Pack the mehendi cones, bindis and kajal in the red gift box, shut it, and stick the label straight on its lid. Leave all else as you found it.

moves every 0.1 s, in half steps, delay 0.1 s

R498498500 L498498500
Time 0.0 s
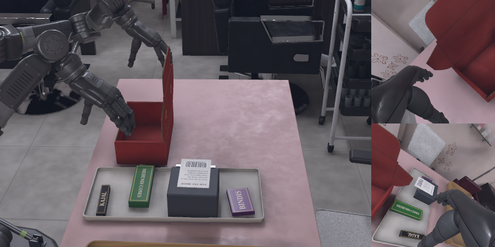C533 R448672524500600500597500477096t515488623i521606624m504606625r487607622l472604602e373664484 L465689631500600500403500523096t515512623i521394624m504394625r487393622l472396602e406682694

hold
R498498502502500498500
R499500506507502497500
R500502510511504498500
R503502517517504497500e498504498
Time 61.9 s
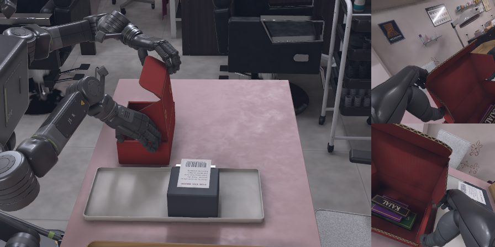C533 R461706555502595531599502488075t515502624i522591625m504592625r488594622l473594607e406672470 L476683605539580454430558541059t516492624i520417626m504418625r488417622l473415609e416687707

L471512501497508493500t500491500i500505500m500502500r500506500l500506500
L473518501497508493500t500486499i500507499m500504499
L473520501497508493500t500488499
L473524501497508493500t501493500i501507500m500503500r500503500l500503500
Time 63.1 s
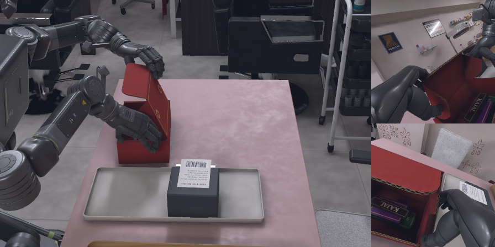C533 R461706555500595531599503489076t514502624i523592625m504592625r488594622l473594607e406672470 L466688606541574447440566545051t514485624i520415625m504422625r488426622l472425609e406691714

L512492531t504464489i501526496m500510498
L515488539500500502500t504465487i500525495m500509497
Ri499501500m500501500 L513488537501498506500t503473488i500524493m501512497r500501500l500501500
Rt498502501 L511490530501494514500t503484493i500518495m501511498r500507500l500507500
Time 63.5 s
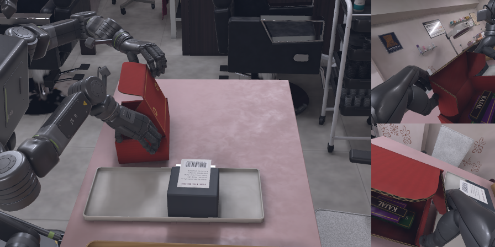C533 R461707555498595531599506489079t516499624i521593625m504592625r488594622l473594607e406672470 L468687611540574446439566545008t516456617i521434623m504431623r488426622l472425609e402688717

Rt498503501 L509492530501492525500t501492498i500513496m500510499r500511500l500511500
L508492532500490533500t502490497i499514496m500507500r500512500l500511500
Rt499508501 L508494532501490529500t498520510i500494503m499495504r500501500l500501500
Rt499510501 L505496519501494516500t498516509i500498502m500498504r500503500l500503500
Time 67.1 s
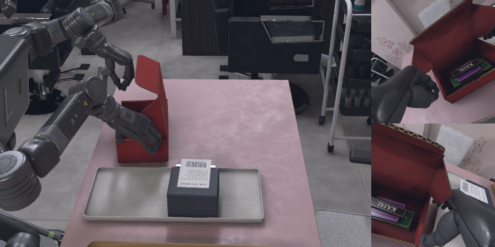C533 R461707555498595531599506489078t515501624i521594625m504593625r488594622l473594607e407672470 L445697611504600492400504499000t515456624i522446626m504450625r488449622l472447609e430665692

L503512442511500496500e522436425
L502506466e509462451
L503500486i499503499e501482482
Rt498512501 L502500500
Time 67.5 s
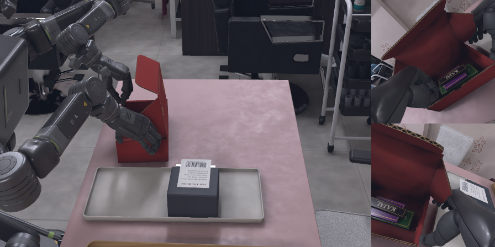C533 R461707554498595531599506489077t516501624i521594625m504593625r488594622l473594607e407672470 L446699598507600500400507500000t515456624i522446626m504450625r488449622l472447609e435651675

hold
Rt498512501
L502498502500500500500
hold
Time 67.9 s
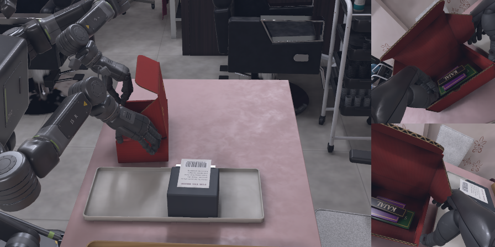C533 R461707555498595531599506489077t516501624i521594625m504593625r488594622l473594607e406672470 L446700597507600500400507500000t515456624i521446626m504450625r488449622l472447609e435651675

Rt497511501 L498508502500498500500
L493522505500494500500
L495532505500494500500
L497530504
Rt497511501 L500528502
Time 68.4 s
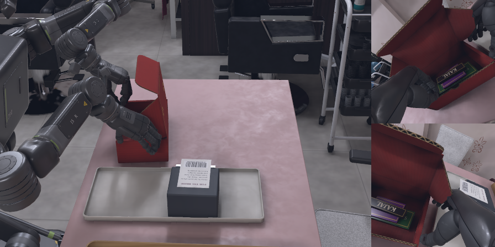C533 R461707555498595531599506489077t515501624i521594625m504593625r488594622l473594607e406672470 L445703598507600500400507497000t515456624i521446626m504450625r488449622l472447609e436653674

L500524502
L500520502r500504500l500504500
Rt497510501 Lt502482492i499511496m500504498
Lt504468483i499519491m501508496
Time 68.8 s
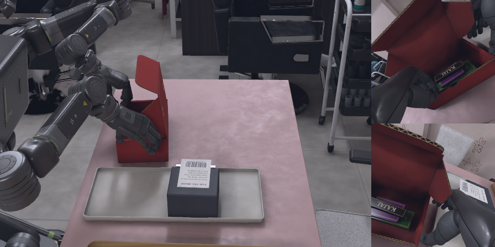C533 R461707555498595531599506489077t515502625i521594625m504593625r488594622l473594607e406672470 L445706598508600500400508497000t515456623i521446626m504450624r488450622l472448609e437655673

Lt506462478i498522489m501511495
hold
R499524506t497508500
R499512506 L501518504
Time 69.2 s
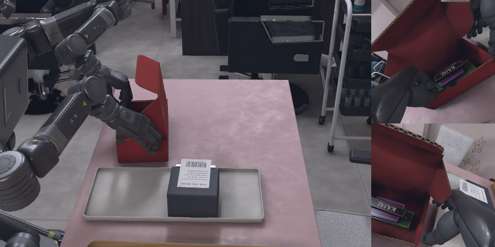C533 R461707555498595531599506489077t515502625i521594625m504593625r488594622l473594607e407672470 L445706598508600500400508497000t514453623i521447625m504449624r488453622l472451609e437655673

R499500506
R501488506495500493500t497506500
R501480506497498493500
R499480514498492491500t500499500
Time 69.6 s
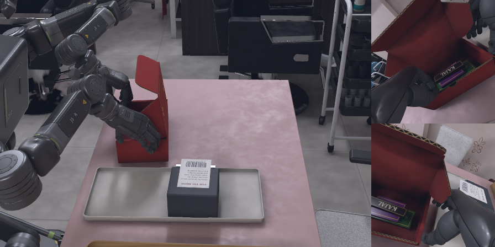C533 R460706555499596530599505489072t513507625i521594625m504593625r488594622l473594607e407671471 L445706598508600500400508497000t514453623i521448625m504449624r488453622l472451609e437655673

R496486520500488492500t502494500
R496496520499488496500t503493499i501499500
R500504512500490498500
R501514506500494500500t501497500i502499501
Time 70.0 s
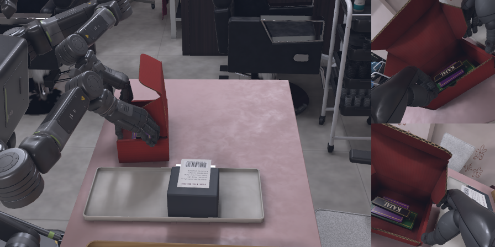C533 R460704558500596529600501495075t514503625i520594625m504593625r488594622l473594607e408671472 L445706598508600500400508497000t514452623i521448625m504449624r488453622l472451609e437655673

R500522502500498502500
R500526502499500504500i502500500
R500528502i502500500
R500530502499500506500
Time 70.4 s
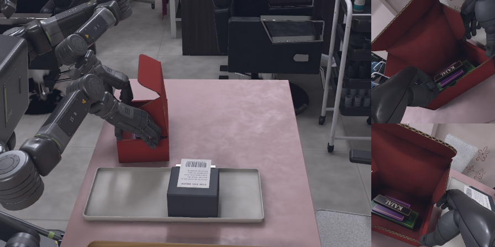C533 R460706558500596529600501498078t516500624i521593626m504593625r488594622l473594607e408672471 L445706598508600500400508497000t514452623i521448625m504448625r488453622l472451609e437654673

hold
hold
R499526506i499500500
R499516506t497501499
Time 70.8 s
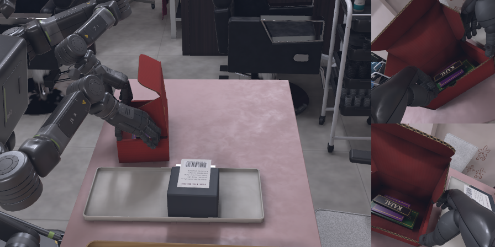C533 R460706558500595530600501497078t517500625i523593625m504593625r488594622l473594607e408672471 L445706598509600500400509497000t514452623i522448625m504448625r488453622l472451609e437655673

R499502506e504490503
R501492504498498502500t497500500
R503486507498496500500t499500500
R503488507500494498500t501500500
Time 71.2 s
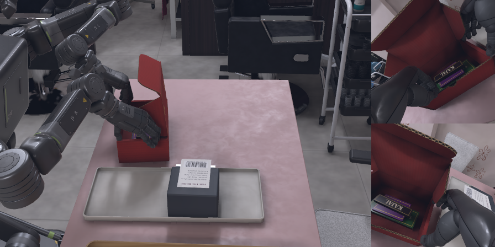C533 R460705558499596529600502498078t514500624i521593625m504593625r488594622l473594607e408671471 L445706598508600500400508497000t514452623i521448625m504448625r488453622l472451609e437655673

R503496507500494498500
R501510504
R501520504500498502500
R500526502i501501500
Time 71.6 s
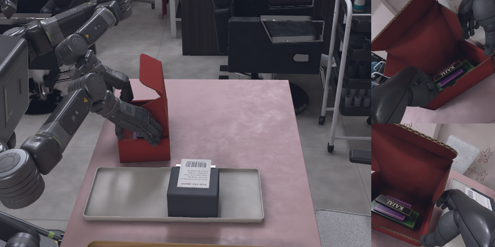C533 R461705559499596529600501501077t515501624i520593625m504593625r488594622l473594607e408671472 L445706598508600500400508497000t514452623i522448625m504448625r488453622l472451609e437654673

R500528500499500506500
R500528502t500500501
R500528502
Ri499502501
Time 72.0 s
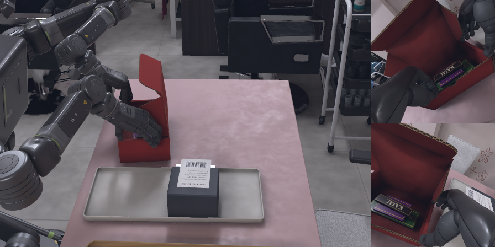C533 R461706559499595530600501501077t516501624i522592625m504593625r488594622l473594607e408672471 L445706598509600500400509497000t514452623i522448625m504448625r488453622l472451609e437655673

hold
Rt498499500i499503500
Rt498499500 L501508504t506471483i498516492m501507497r499496501l499496501
R500530502497500506500i498503499 L501488504t502500498i500493500m500487502r498480503l495483503
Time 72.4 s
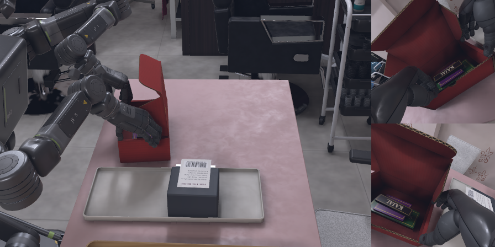C533 R461706559499595530600500501077t516501625i522592626m504593625r488594622l473594607e408672471 L445706598509600500400509497000t514452623i522448625m504448625r488453622l472451609e437655673

R499532504i498504499 L501474514497500504500t501536504i502469502m500465502r498462502l498461500
L502466535494502501500t501547504i500466501m499460501r499460499l501460497
Rt498500499 L499470561490506500500t500545501i498469499m501472499r502473497e454498593
R498534502497500504500i498506499 L498474587484510501500i498483498m501487498r502487497l503488496
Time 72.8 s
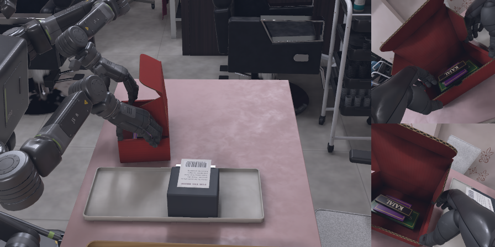C533 R461706559499595530600500501077t516500625i521591626m504593625r488594622l473594607e408672471 L444701602507600498400507498056t515486627i523417627m503413627r485413624l470411609e435654678

Rt498500499 L496478605481512503500r502495498
Rt497500500 L497482615479512502500
Ri499506500 L505480615479512502500m500499500
L516478611477512502500r500499500l500499500
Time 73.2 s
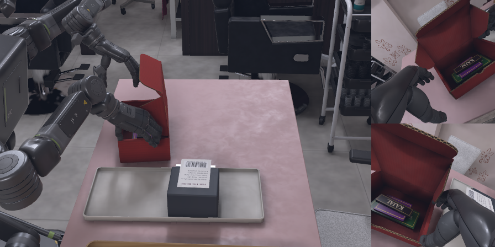C533 R461706559500595530600500501078t515500624i521592625m504593625r488594622l473594607e407672471 L443697623505599484400506505082t515502624i521405626m504405625r488405621l472404607e415660707

Rt498500501 L542478591477512502500
Ri499507499 L576482559478512500500
L605486528478512500500
Ri500506499 L616488512480512500500
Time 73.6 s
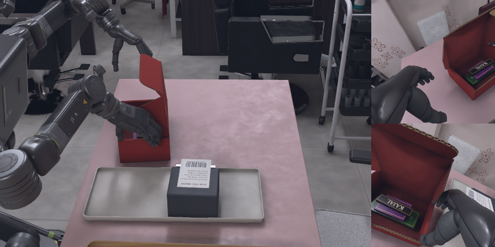C533 R461706559499595530600500501077t515501625i520593626m504593625r488594622l473594607e407672471 L453692638503595468401507513082t515502624i521405626m504405625r488404621l472405607e391670723

L613488505482512501500e542496483
L603488503484510501500
L587490502486508501500
Ri500507498 L567494500488506500500
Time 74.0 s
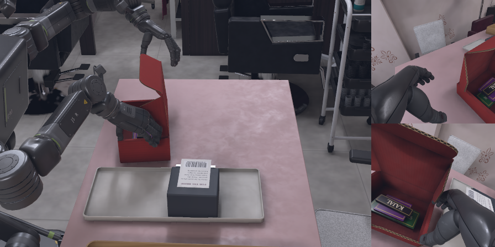C533 R461706559499595530600500501077t515500625i521592626m504593625r488594622l473594607e408672471 L474689639498590455402508520082t515502624i521405626m504405625r488404621l472405607e397670720

L541496500492504499500
L520500500
Rt498500499 L507500497
Ri500508499
